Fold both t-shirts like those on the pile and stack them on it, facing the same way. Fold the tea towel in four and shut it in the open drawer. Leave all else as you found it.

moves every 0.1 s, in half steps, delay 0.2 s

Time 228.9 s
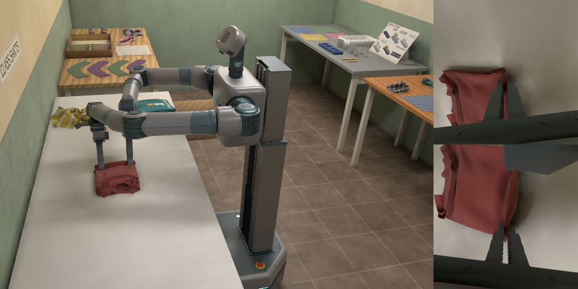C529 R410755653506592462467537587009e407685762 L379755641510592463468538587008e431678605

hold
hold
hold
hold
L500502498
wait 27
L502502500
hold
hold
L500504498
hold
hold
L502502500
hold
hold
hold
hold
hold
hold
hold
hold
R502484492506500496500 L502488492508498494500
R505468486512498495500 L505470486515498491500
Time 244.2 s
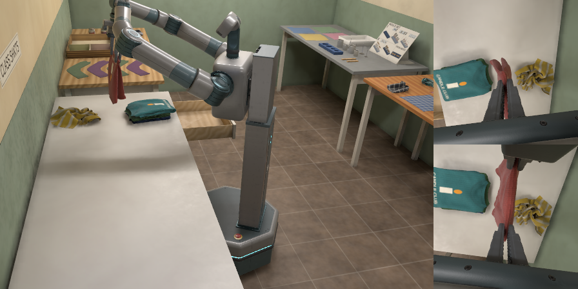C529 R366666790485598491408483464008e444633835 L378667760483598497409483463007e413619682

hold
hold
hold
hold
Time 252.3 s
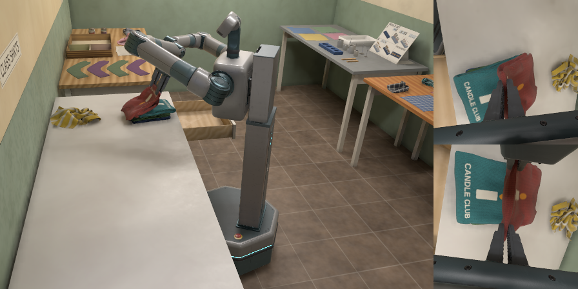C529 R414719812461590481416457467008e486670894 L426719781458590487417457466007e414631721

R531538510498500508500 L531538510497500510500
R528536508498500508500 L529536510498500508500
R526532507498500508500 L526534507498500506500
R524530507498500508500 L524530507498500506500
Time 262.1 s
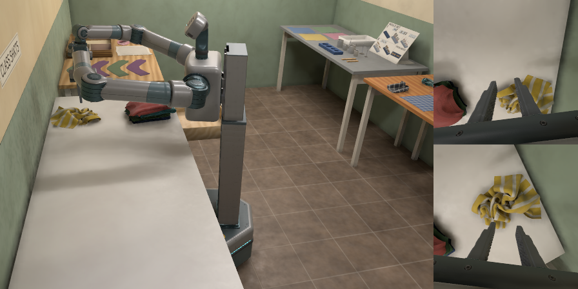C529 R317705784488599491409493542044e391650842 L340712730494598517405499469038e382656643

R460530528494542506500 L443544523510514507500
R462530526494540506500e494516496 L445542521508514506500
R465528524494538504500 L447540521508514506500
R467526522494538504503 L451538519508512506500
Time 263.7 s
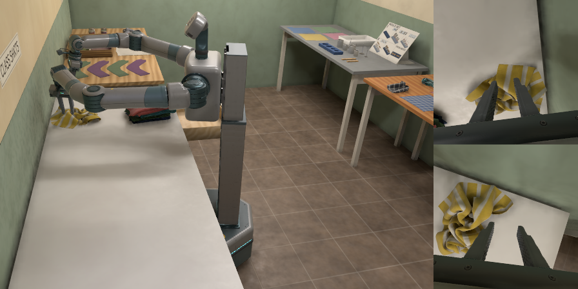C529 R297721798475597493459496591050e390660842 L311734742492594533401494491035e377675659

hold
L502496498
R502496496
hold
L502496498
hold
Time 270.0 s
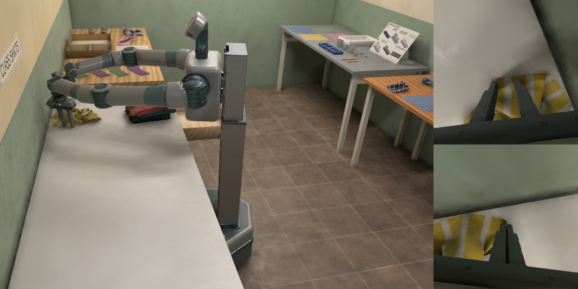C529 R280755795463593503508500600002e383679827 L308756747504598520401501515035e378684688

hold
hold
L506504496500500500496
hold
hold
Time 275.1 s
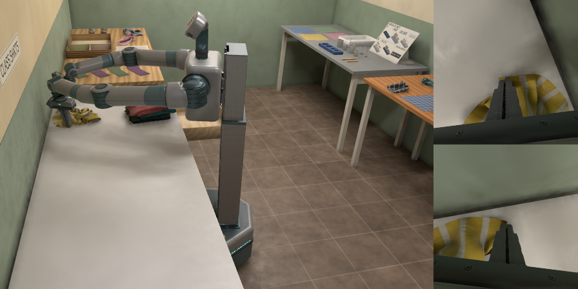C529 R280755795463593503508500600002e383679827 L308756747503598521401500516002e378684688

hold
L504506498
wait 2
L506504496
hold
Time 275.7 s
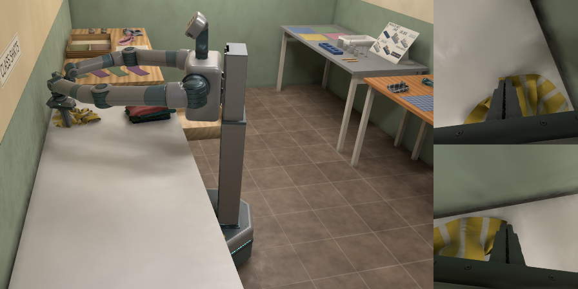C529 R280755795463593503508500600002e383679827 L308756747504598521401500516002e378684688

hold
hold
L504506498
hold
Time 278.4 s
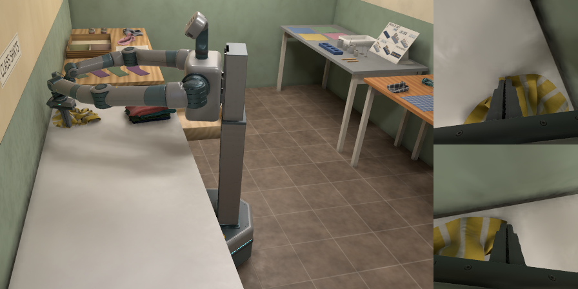C529 R280755795463593503507500600002e383679827 L308756747503598521401500516002e378684687

R524438493500464494500e501474510 L509434480482526505500
R524442493500464494500 L507438480482526505500
R523440491500464494500 L505438480482526505500
R522440493500464494500 L507436478484526507500
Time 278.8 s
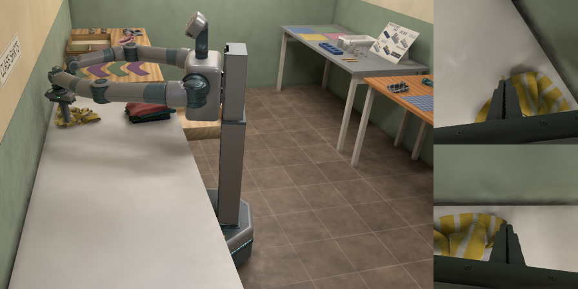C529 R283745794466594496488500599002e384673832 L308747744503599511404499529002e378677689

R527436492500464498500 L509434477485528509500
R531434490500462504500 L512434471489530511500
R533432488498462508500 L514434469491532512500
R535434490498462508500 L514434469493534512500
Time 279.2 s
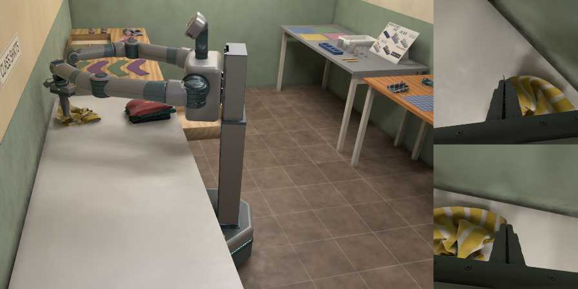C529 R287736793470595489467500594002e386669835 L309737741499600500410499544002e377670688

R535432488498462508500e518478533 L512434471493534512500e499456456
R535432488498462508500e516476527 L512434471491534510500e502456460
R535432488498462508500 L512432471491534512500
R535432488498462508500 L514432471491536512500
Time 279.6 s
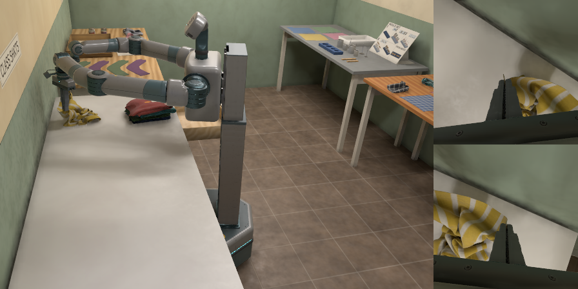C529 R291726792469593483450499587002e389665842 L310727737493600497419496558002e377664679

R535432488498464508500 L512432471493536512500
R535434486498462508500 L512432471493534512500
R535434488498462508500 L512434473493534512500
R537432488497462510500 L512434473491534512500
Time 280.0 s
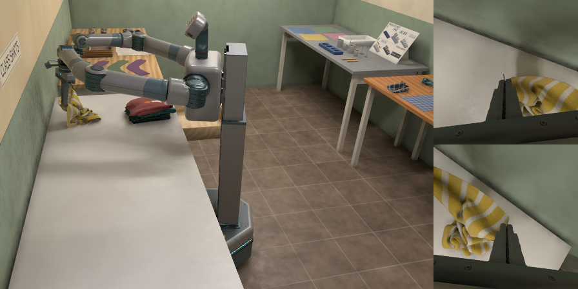C529 R297714790469591474430497572002e393662848 L312715732484599494435494575002e377656670

R537432488497462510500 L512434473491534512500
R537432488498462508500e511482511 L512432473493534512500
R537432488498462508500e506478504 L512432473493534512500
R537432488498464508500 L512432471493536512500e514462461
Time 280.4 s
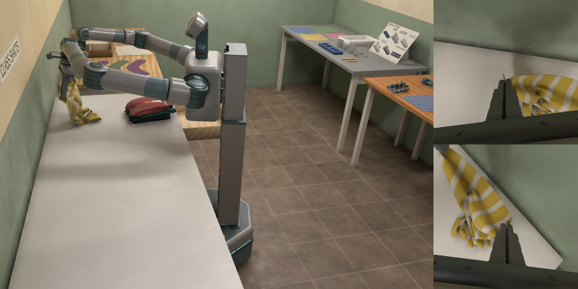C529 R302705789471590467418495558002e396659852 L313706728477597493449494586002e379650663

R537432488497464510500 L512432473491536512500
R537432488497462510500 L512432473491534512500
R537432488498462508500 L511432475493534512500
R537432488500462508500 L512432473493534512500
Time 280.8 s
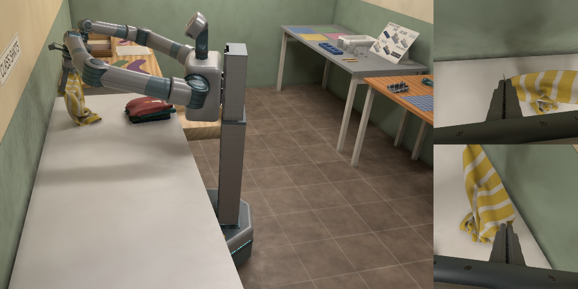C529 R308692787475588459407490537002e398656854 L315693723468595495470495595002e382644655

R537432488500462508500 L512434473493534512500
R537436488500464508500 L511436475493532510500
R527454492498474506500 L509454482496524508500
L507474490
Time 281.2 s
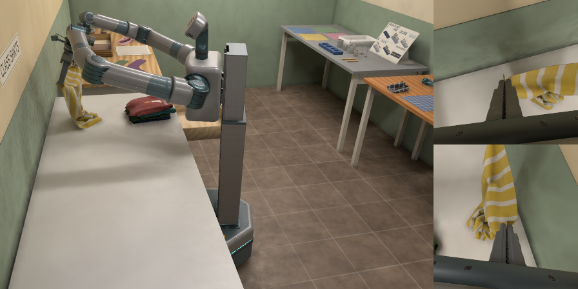C529 R314681785480586453402486516002e399653854 L316682719461592498490498599002e385639648

hold
hold
hold
hold
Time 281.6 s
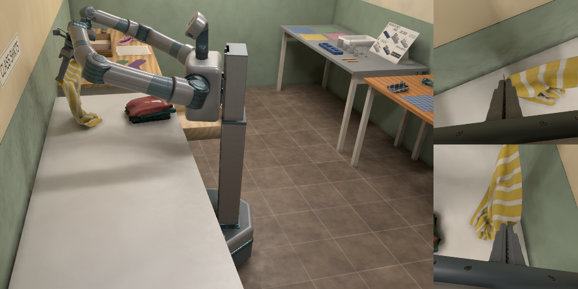C529 R317676784483585450402483505002e398651854 L317677717458591500500500600002e386637645

hold
hold
hold
hold
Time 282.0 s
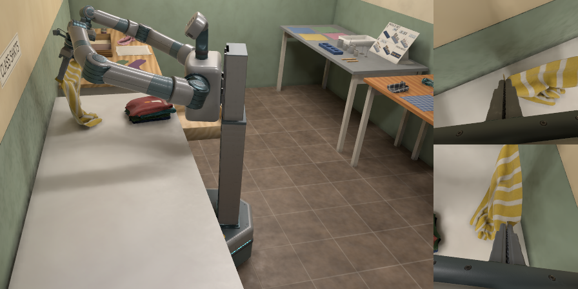C529 R317676784483585450402483505002e399651854 L317677717458591500500500600002e386637645

hold
hold
hold
hold
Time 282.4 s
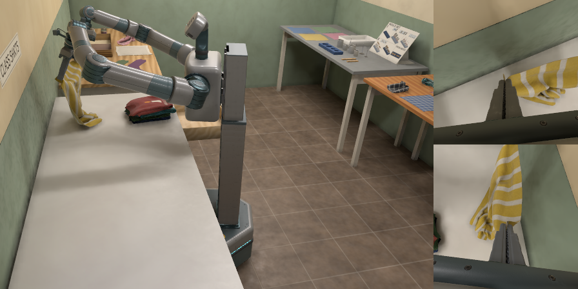C529 R317676784483585450402483505002e399651854 L317677717458591500500500600002e386637645

hold
R504496498
R504492498e498490496 L502494498e500492504
R504484498e498482496 L502486498e500484504
R504474498e496474496 L502474498e498476504
R504464498e494468494 L504464498e498470504
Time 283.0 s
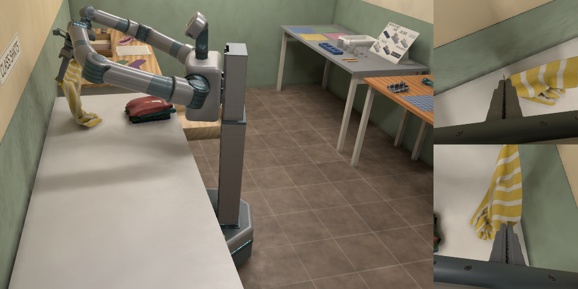C529 R317675784483585450402483505002e399651854 L317676717458591500500500600002e386636645

R502456498e494460494 L504454498e498462504
R502446498e494452492 L502446498e498454506
R502436498e493444490 L502436498e498448508
R502436498e495444490 L502436498e498446508
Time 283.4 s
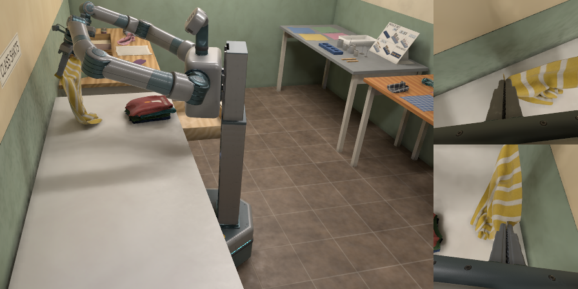C529 R317671784483585450402483505002e399646854 L317672717458591500500500600002e387631645

R504440498e494448492 L504440498e498450506
R504446498e494450492 L502446498e498452506
R502450498e494454494 L502450498e498456504
R502452498e494454494 L502452498e496456504
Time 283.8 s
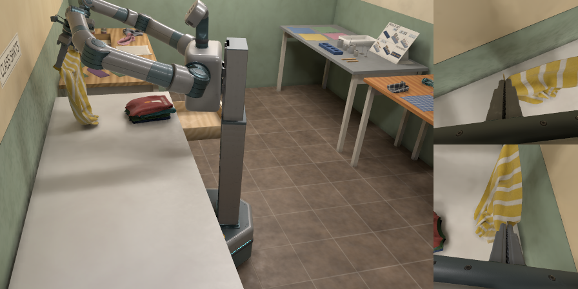C529 R317659784483585450402483505002e399636854 L317660717458591500500500600002e387621645

R502448498e494452494 L502448496e496454504
R504444498e494448494 L504446496e498450504
R504444498e494448494 L504446496e498450504
R504446498e494450494 L504446498e498452504
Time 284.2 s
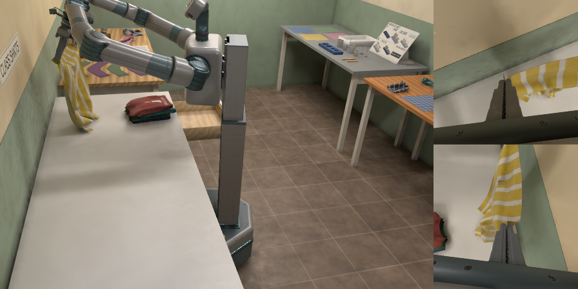C529 R317651784483585450402483505002e399628854 L317652717458591500500500600002e387613645

R504448498e494450494 L502448498e496452506
R502444498e494448492 L502444498e496452506
R502444498e494448492 L502446498e498450506
R502444498e494450492 L504446498e498452506
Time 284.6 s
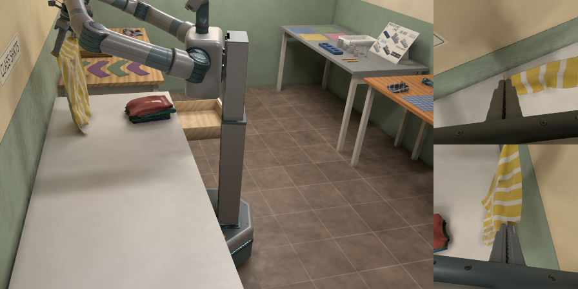C529 R317643785483585450402483505002e399619854 L317643717458591500500500600002e387605645

R504450496e494454494 L504450498e498456506
R504450496e494454494 L504450498e496456506
R504448498e494452494 L502448498e496454506
R502446498e494450494 L502446498e496452506
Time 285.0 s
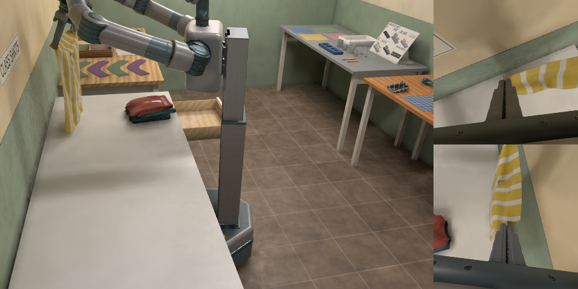C529 R317635785483585450402483505002e399611854 L317636717458591500500500600002e387596645

R502444498e494448492 L502444498e498450506
R504446498e494450492 L504448498e498452506
R504450498e494454492 L504450496e498456506
R504454498e494458494 L504456496e496460504
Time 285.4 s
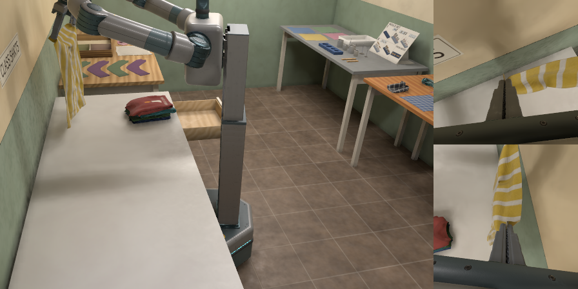C529 R317625784483585450402483505002e399602854 L317626717458591500500500600002e387588645

R502450498e494454492 L502450496e496456504
R502448498e494452494 L502450498e496454506
R504446498e494450492 L502446498e496452506
R504448496e494450492 L504448498e496452506
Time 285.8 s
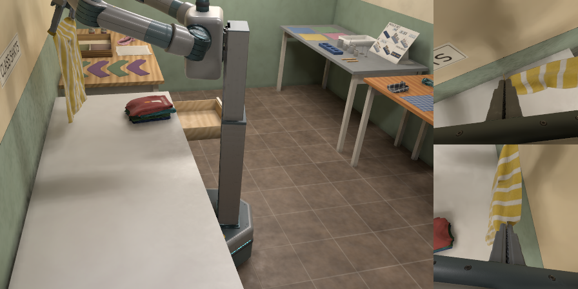C529 R317619785483585450402483505002e399594854 L317620717458591500500500600002e387580645

R504446496e494450492 L504446498e498452506
R504450498e494452492 L504450498e496454506
R502450498e494454492 L504450498e496456506
R502454498e494456494 L502454498e496458504
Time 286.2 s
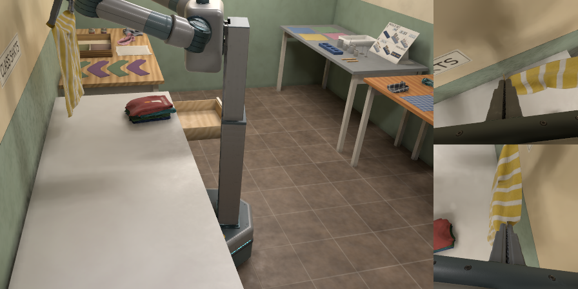C529 R317609784483585450402483505002e399586854 L317610717458591500500500600002e387571645

R502460498e494458496 L502460498e496460504
R504470498e494468496 L502470496e496470504
R504482498 L504482496
hold
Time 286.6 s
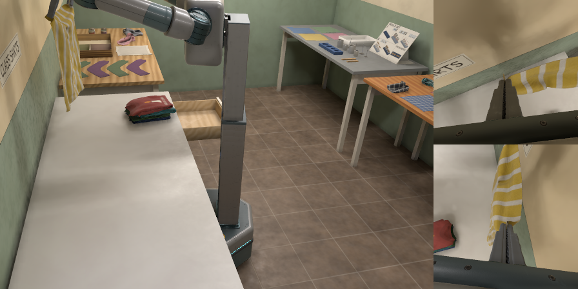C529 R317602785483585450402483505002e399578854 L317603717458591500500500600002e387563645

hold
hold
hold
B499505502
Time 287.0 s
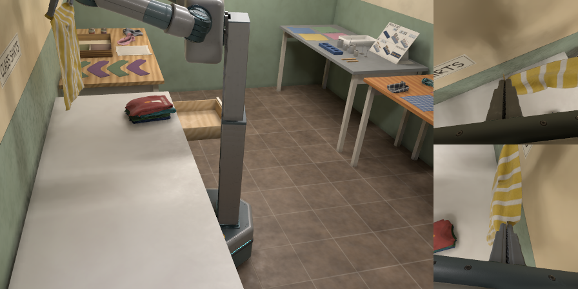C529 R317601785483585450402483505002e399576854 L317602717458591500500500600002e387561644

B496515506
B492528510
B489539515
B487549519
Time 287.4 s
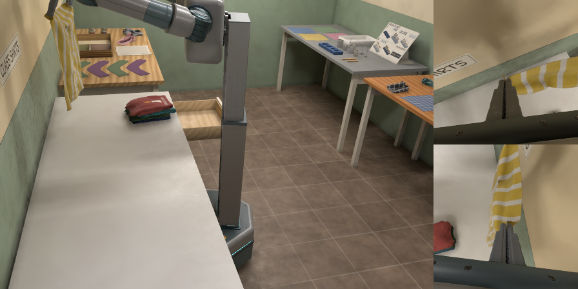C529 R317601781484585449401484504002e399576851 L318602713458591499499500600002e388561641

B485556522
B483560523
B483560523
B483559523
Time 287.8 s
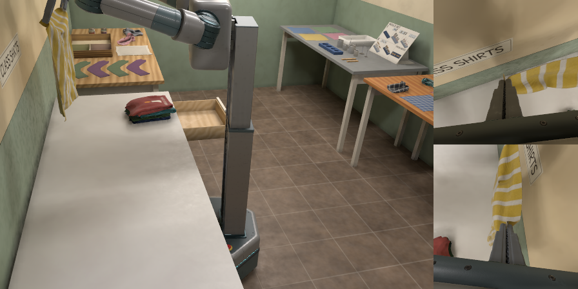C529 R322601744487585449401483498002e398575825 L326602677458591498493499600002e399561614

B484555522
B486549519
L502498502 B489540516
L500498504498500500500 B492530512
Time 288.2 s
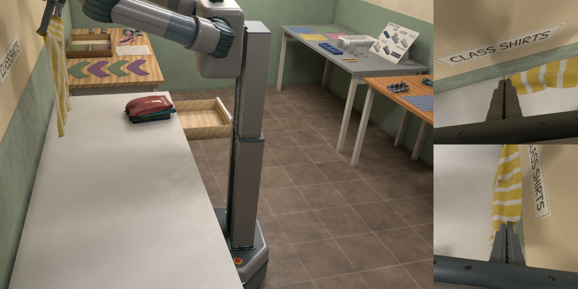C529 R329601708490585449402483491002e400576792 L338602641458591495487500599002e415561583

B495518508
L499498514 B497507503
B491503502
B479506505
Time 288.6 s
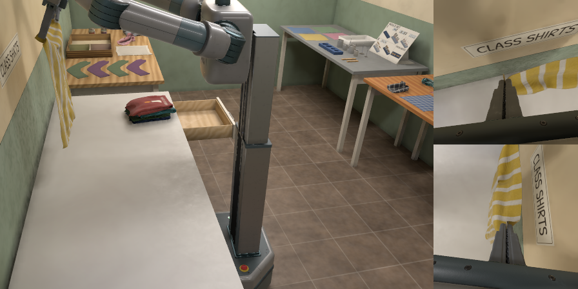C529 R333601690492585449402483488002e401576774 L344602623458591494484499599002e424561566

B465511509
B454515511
B446517513
B442518515
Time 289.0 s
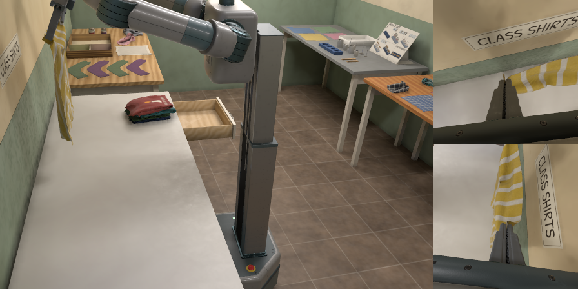C529 R341602689493585447402484487002e409576772 L353603622459591491482501598002e434560563

B442518515
B447517513
B455514511
B466510509
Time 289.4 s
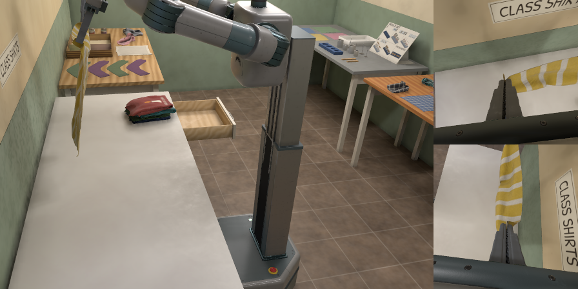C529 R367600676494585448403483482002e430575763 L382601610458590491478500598002e465560556

B478506506
hold
hold
hold
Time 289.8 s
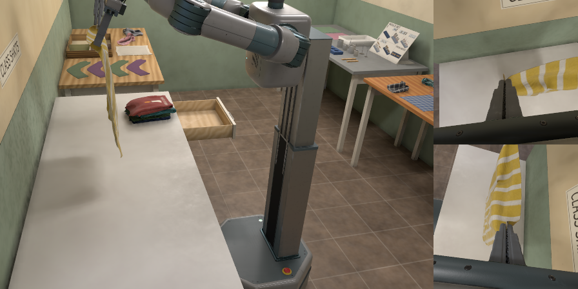C529 R383600670496585448404483480002e443576758 L400601605459591489475500597002e483561553

hold
hold
hold
hold
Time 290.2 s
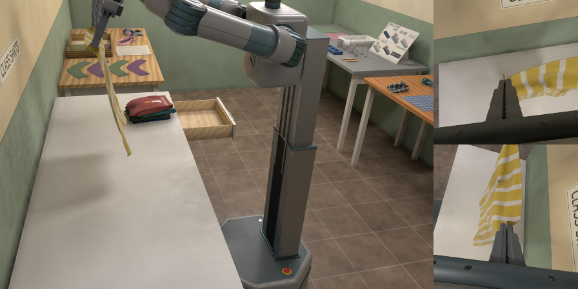C529 R380602670497585448403484480002e443576758 L397603605460591489475500597002e484561553

hold
hold
hold
hold
